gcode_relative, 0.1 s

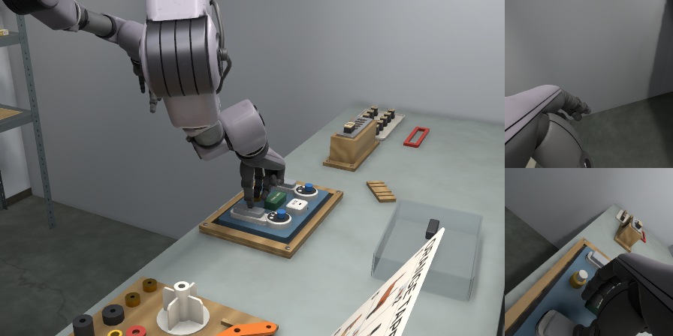R 201 -338 60, -1 2 -100, 93 -36 -2, 33, tips 14 23 123, 23 71 125, 5 70 125, -11 40 66, -27 38 59. L 622 -34 134, 0 0 -100, -100 0 0, 96, tips 15 12 123, 26 -105 124, 5 -106 125, -16 -106 122, -40 -102 103. Base. Camera -814 -395 569, 92 6 -40, 7 -100 1

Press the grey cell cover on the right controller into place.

T1 G91 G1 X-0.1 Y-4.0 Z14.0 A0.1 B0.1 C-3.1 S32.4
